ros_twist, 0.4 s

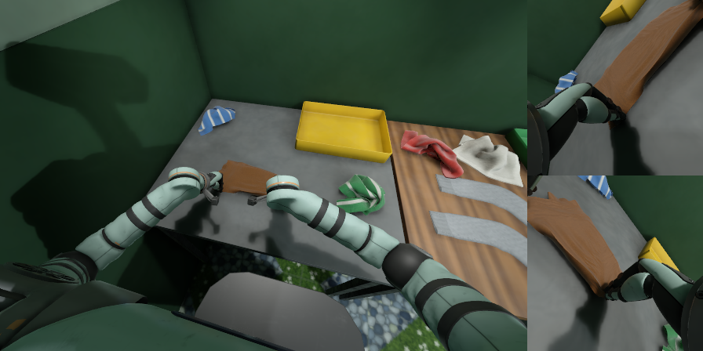R 440 68 821, 0 0 -100, 99 14 0, 0, tips 12 35 105, 18 41 105, 3 38 105. L 427 278 792, 0 0 -100, -100 7 0, 0, tips 11 -43 103, 18 -38 104, 3 -39 105. Base. Head 14 49. Camera 120 21 1381, 56 16 -81, 25 -97 -2

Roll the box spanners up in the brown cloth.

right_twist: {linear: {x: -0.016, y: 0.001, z: -0.005}, angular: {x: 0.00, y: 0.00, z: 0.00}}
right_gripper: {position: 0.000}
right_thumb: {thumb_x: 0.000, thumb_y: 0.000, thumb_z: 0.000}
right_index: {index_x: 0.000, index_y: 0.000, index_z: 0.000}
right_middle: {middle_x: 0.000, middle_y: 0.000, middle_z: 0.000}
left_twist: {linear: {x: -0.029, y: 0.004, z: 0.000}, angular: {x: 0.00, y: 0.00, z: 0.00}}
left_gripper: {position: 0.000}
left_thumb: {thumb_x: 0.000, thumb_y: 0.000, thumb_z: 0.000}
left_index: {index_x: 0.000, index_y: 0.000, index_z: 0.000}
left_middle: {middle_x: 0.000, middle_y: 0.000, middle_z: 0.000}
cmd_vel: {linear: {x: 0.000, y: 0.000}, angular: {z: 0.000}}
head: {pan: 0.00, tilt: 0.00}
